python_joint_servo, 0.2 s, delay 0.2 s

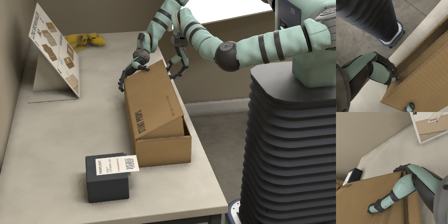R joints 86 50 -120 70 35 36 145, 596 -140 100, -12 97 -23, 87 -1 -49, 81, tips 25 -22 97, 18 95 101, 4 98 100. L joints 79 0 -59 69 97 -120 -64, 474 -121 124, 69 -1 -72, 72 -1 69, 9, tips 12 -29 104, 18 -51 106, 4 -51 106. Torso joints 261. Base. Camera 737 1371 818, -15 -86 -49, -98 17 0
right.servo_j([1.505, 0.879, -2.098, 1.227, 0.619, 0.628, 2.531])
right.gripper.move(0.081)
right.move_thumb(0.025, -0.022, 0.097)
right.move_index(0.018, 0.095, 0.101)
right.move_middle(0.004, 0.098, 0.100)
left.servo_j([1.373, -0.001, -1.024, 1.199, 1.692, -2.094, -1.113])
left.gripper.move(0.009)
left.move_thumb(0.012, -0.029, 0.104)
left.move_index(0.018, -0.051, 0.106)
left.move_middle(0.004, -0.051, 0.106)
torso.move(0.261)
base.move(0.000, 0.000, 0.000)

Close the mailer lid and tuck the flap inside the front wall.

right.servo_j([1.544, 0.822, -2.171, 1.189, 0.542, 0.573, 2.525])
right.move_thumb(0.013, -0.019, 0.098)
right.move_middle(0.003, 0.096, 0.101)
left.servo_j([1.384, 0.150, -1.080, 1.541, 1.817, -2.201, -0.854])
left.gripper.move(0.043)
left.move_thumb(0.012, -0.005, 0.104)
left.move_index(0.018, -0.058, 0.106)
left.move_middle(0.004, -0.059, 0.106)
